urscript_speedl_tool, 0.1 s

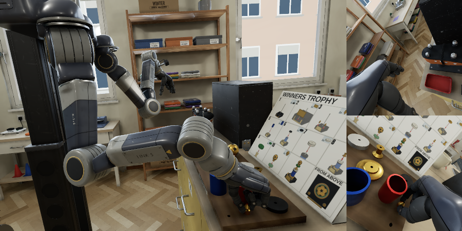R 154 323 416, 4 100 7, 98 -5 17, 0, tips 16 37 124, 17 60 125, 7 43 71, -10 40 63, -21 39 57. L -43 100 1201, 0 100 0, -64 0 -77, 96, tips 15 12 123, 21 -106 124, 4 -106 125, -13 -107 122, -28 -104 102. Base. Camera 361, -1 20 98, 100 7 0

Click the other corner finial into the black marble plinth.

speedl(in_tool([0.006, -0.006, -0.083, 0.00, 0.00, 0.00]), a=5) # right
rq_move(254) # right
set_thumb([0.000, 0.000, 0.000]) # right
set_index([0.000, 0.000, 0.000]) # right
set_middle([0.000, 0.000, 0.000]) # right
set_ring([0.000, 0.000, -0.014]) # right
set_little([0.000, 0.000, 0.000]) # right
speedl(in_tool([0.000, 0.000, 0.000, 0.00, 0.00, 0.00]), a=5) # left
rq_move(0) # left
set_thumb([0.000, 0.000, 0.000]) # left
set_index([0.000, 0.000, 0.000]) # left
set_middle([0.000, 0.000, 0.000]) # left
set_ring([0.000, 0.000, 0.000]) # left
set_little([0.000, 0.000, 0.000]) # left
set_base([0.000, 0.000, 0.00])
